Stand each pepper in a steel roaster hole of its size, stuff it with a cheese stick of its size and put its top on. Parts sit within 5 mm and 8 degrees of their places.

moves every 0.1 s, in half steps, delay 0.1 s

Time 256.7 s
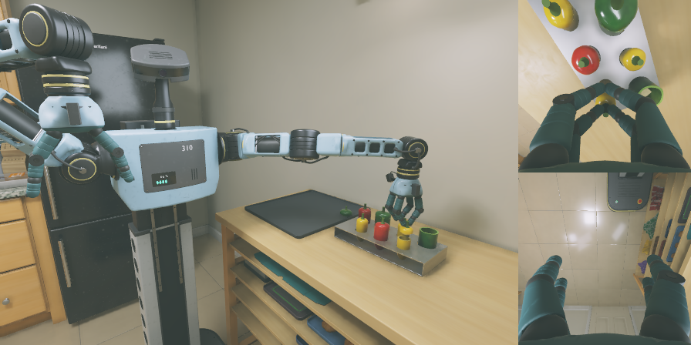C513 R426525361500600500580500560112t519434631i519566631m481566631r481434631e354482386 L610582445500600500599500514000t518507630i519494630m481492632r481511632e534525459

L495516507
L495524509
L496526505
L497522503
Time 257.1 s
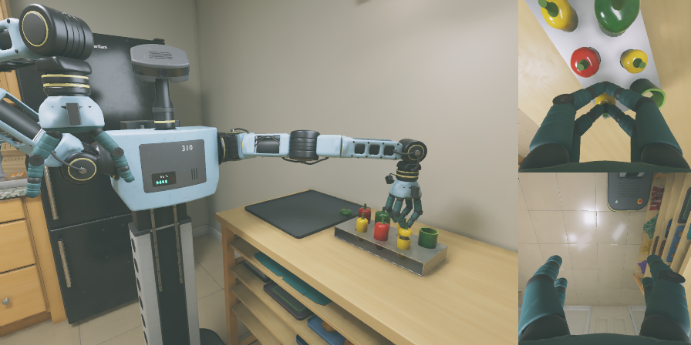C513 R426525361500600500580500560112t519434631i519566631m481566631r481434631e354482386 L610584446500600500599500514000t518507630i519494630m481492632r481511632e534526458

L497518503
L497510503t500501500i500501499m500503498r500496498
Lt500506501i500494501m500496499r500502499
L497500501t500510501i500490501m500491499r500505499
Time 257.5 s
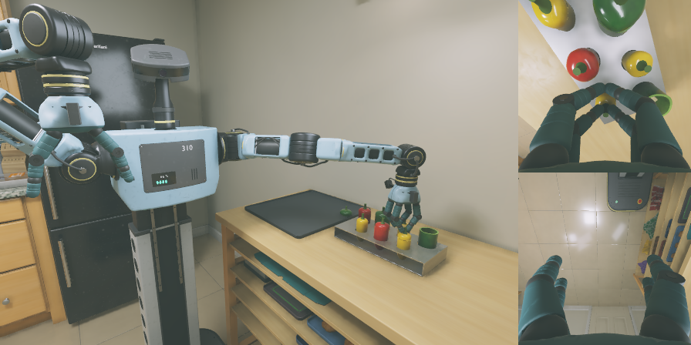C513 R426525361500600500580500560112t519434631i519566631m481566631r481434631e354482386 L610588446500600500599500514000t518507630i519494630m481492632r481511632e534528458

Li500490501m500491500r500506500
Lm500493500r500505500
Lm500497500
Lr500501500
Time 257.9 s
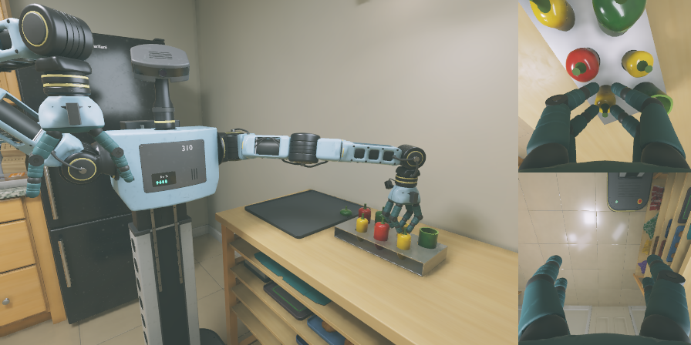C513 R426525361500600500580500560112t519434631i519566631m481566631r481434631e354482386 L610588446500600500599500514016t518517631i519484631m481483631r481517631e534528458

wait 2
L497486501
L497474501t500501500i500499500m500499500r500501500
L497458503
L496448505
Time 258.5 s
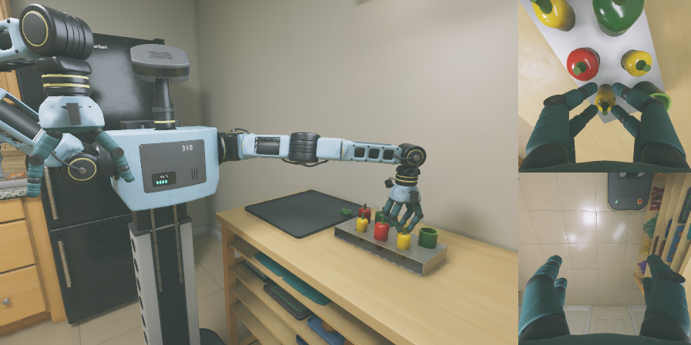C513 R426525361500600500580500560112t519434631i519566631m481566631r481434631e354482386 L610587446500600500599500514018t518517631i519483631m481482631r481518631e534527458

L492450516
L491458533501502498500
L487470563503508497500
L484480590508514494500
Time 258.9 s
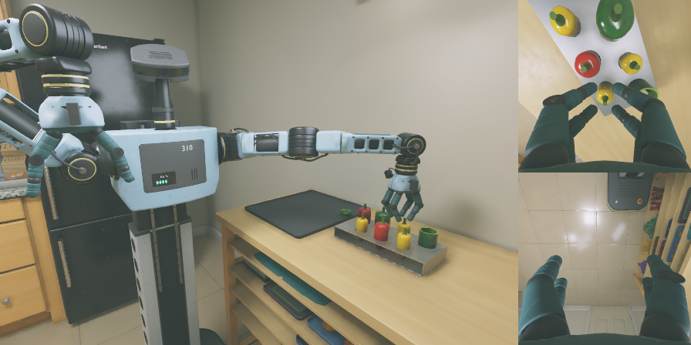C513 R426525361500600500580500560112t519434631i519566631m481566631r481434631e354482386 L609579448500600500599500514020t518518631i519482631m481482631r481518631e533523457

L481488616513524492500
L480494631518532489500
L480496637523538489500
L479498639525540488500
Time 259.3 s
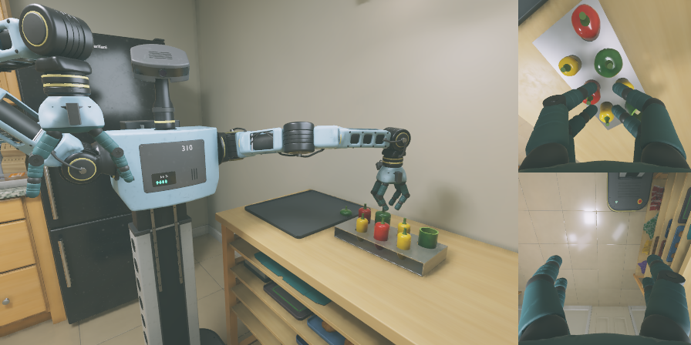C513 R426525361500600500580500560112t519434631i519566631m481566631r481434631e354482386 L607576466505600506600495502020t518518631i519482631m481482631r481518631e528519452

L479500639529540489500
L479500639529538491500e492498493
L479500639530538493500e498498499
L479500639532538494500e504496506
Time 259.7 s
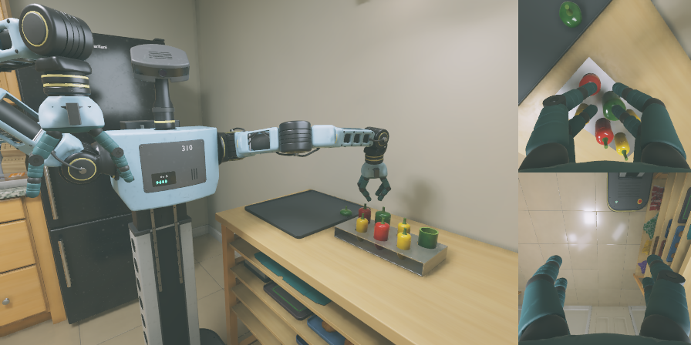C513 R426525361500600500580500560112t519434631i519566631m481566631r481434631e354482386 L604576489514597518597490478020t518518631i519482631m481482631r481518631e526518449

L477502640532538494500e509500510
L477506638534538495500e512502513
L477516634531536496500
L481528622530532498500
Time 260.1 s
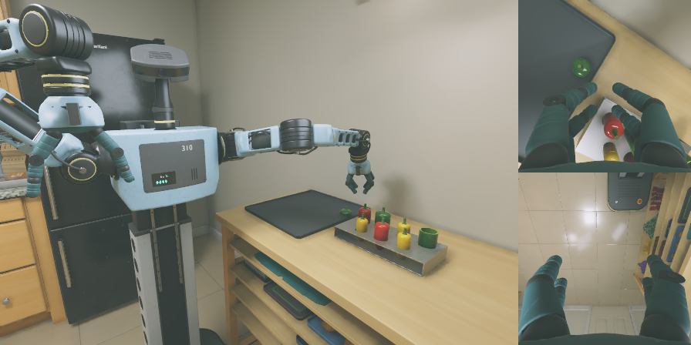C513 R426525361500600500580500560112t519434631i519566631m481566631r481434631e354482386 L601577513523593530589492455020t518518631i519482631m481482631r481518631e527517451

L483544598523524500500
L488554570517514500500
L493554540509508499500
L495546520
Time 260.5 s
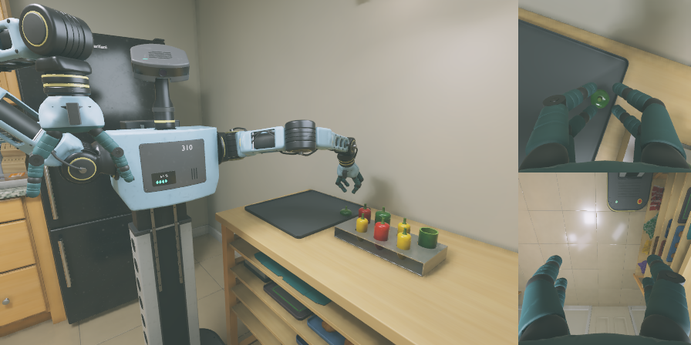C513 R426525361500600500580500560112t519434631i519566631m481566631r481434631e354482386 L598583531529588538581499441020t518518631i519482631m481482631r481518631e531519455

L498526506
L497512501
hold
hold
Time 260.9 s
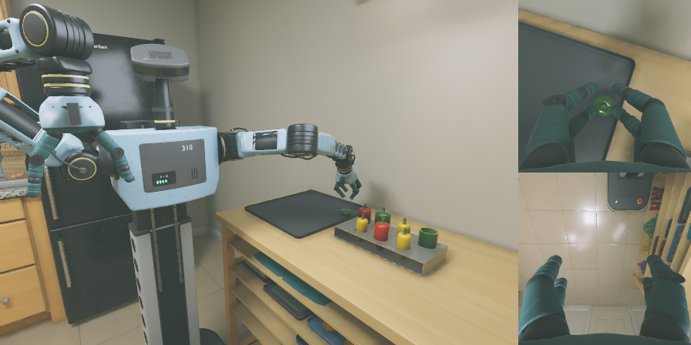C513 R426525361500600500580500560112t519434631i519566631m481566631r481434631e354482386 L598589533530587540580500440020t518518631i519482631m481482631r481518631e532521456

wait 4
L500500500
hold
hold
L497498501
hold
hold
L497508501
